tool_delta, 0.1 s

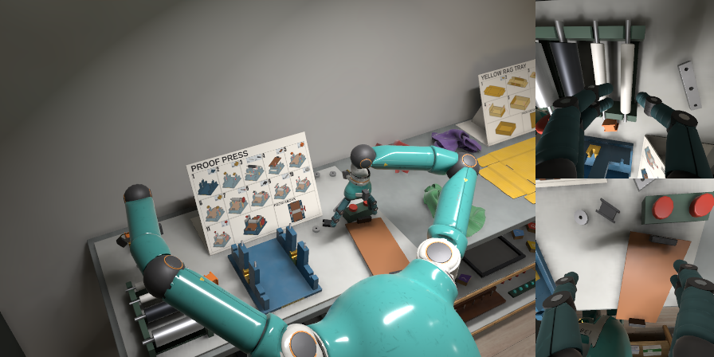R 270 1060 1130, 0 100 1, 90 0 44, 126, tips 0 -75 146, 12 74 147, -12 74 146. L -326 1067 930, 7 99 -14, -41 15 90, 32, tips 0 25 145, 12 -24 147, -12 -24 147. Base. Camera 1177, 0 63 78, 100 0 0

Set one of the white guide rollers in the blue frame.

R500500500500500500500t500501500i500499500m500500500 L505503507500501497501t500500500i500500500m500500500 B500500500
